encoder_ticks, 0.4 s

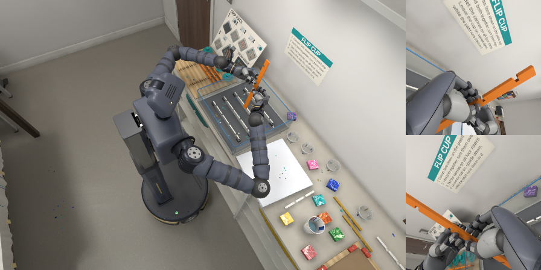R joints 71 52 -60 120 53 -37 133, 558 -41 277, 16 99 -7, 95 -17 -28, 11, tips 15 34 125, 23 59 126, 6 60 126, -10 40 66, -21 39 60. L joints 85 45 -76 107 78 -21 120, 571 -16 304, -5 -100 5, -94 6 34, 2, tips 15 -38 124, 23 -54 126, 6 -55 125, -10 -43 56, -22 -42 51. Torso joints 631. Base. Camera -105 -642 1274, 24 43 -87, 87 -50 0
2855,2635,1363,3412,2653,1627,3566,11,15,34,125,23,59,126,6,60,126,-10,40,66,-21,39,60,3017,2558,1186,3271,2932,1808,3414,2,15,-38,124,23,-54,126,6,-55,125,-10,-43,56,-22,-42,51,631,0,0,2048

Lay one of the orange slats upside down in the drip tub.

2854,2629,1364,3411,2645,1623,3570,0,15,39,124,24,53,125,6,50,126,-10,40,67,-21,39,60,3017,2558,1186,3271,2932,1808,3413,0,17,-48,121,23,-50,124,6,-51,123,-10,-43,56,-21,-41,52,631,0,0,2048
